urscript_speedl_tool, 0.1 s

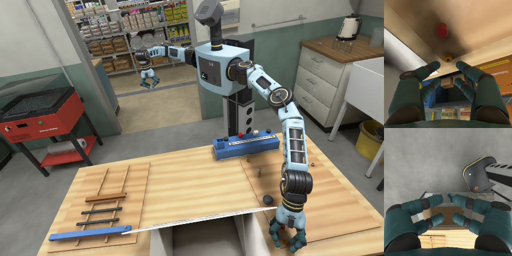R -354 535 1225, 0 100 0, 100 0 8, 13, tips 19 -15 109, 19 14 109, -19 15 109, -19 -15 109. L 208 724 287, -17 91 -39, 91 0 -40, 28, tips 19 22 131, 19 -22 131, -19 -22 131, -19 21 131. Base. Camera 770, -9 60 80, 99 14 0

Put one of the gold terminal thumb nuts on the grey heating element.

speedl(in_tool([0.000, 0.000, 0.000, 0.00, 0.00, 0.00]), a=5) # right
rq_move(227) # right
set_thumb([0.000, 0.000, 0.000]) # right
set_index([0.000, 0.000, 0.000]) # right
set_middle([0.000, 0.000, 0.000]) # right
set_ring([0.000, 0.000, 0.000]) # right
speedl(in_tool([0.013, -0.004, 0.028, 0.00, 0.00, 0.00]), a=5) # left
rq_move(191) # left
set_thumb([0.000, 0.000, 0.000]) # left
set_index([0.000, 0.000, 0.000]) # left
set_middle([0.000, 0.000, 0.000]) # left
set_ring([0.000, 0.000, 0.000]) # left
set_base([0.000, 0.000, 0.00])
